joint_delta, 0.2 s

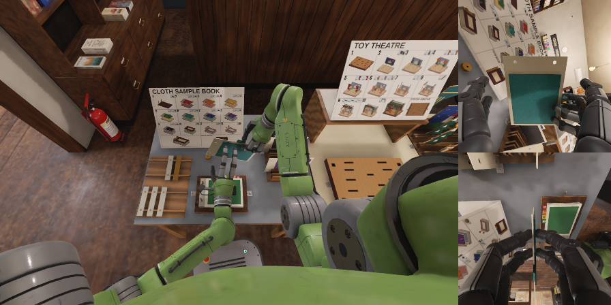R joints 6 -25 75 63 144 145 -46, 468 -152 1026, 5 34 -94, -99 16 0, 0, tips 18 -8 145, 18 7 146, -18 7 146, -18 -8 146. L joints -62 -28 21 87 66 62 65, 440 -48 999, 99 -16 0, -6 -34 94, 126, tips 18 81 143, 18 -81 142, -18 -81 142, -18 81 143. Torso joints 820. Base. Head -10 60. Camera 97 -12 1650, 49 -9 -87, -17 -98 0

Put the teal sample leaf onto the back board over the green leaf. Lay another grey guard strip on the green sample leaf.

R500500500500501500500500t500512494i500483491m500483491r500518491 L537522499484508456515499t500500500i500500500m500500500r500501500 B500500500
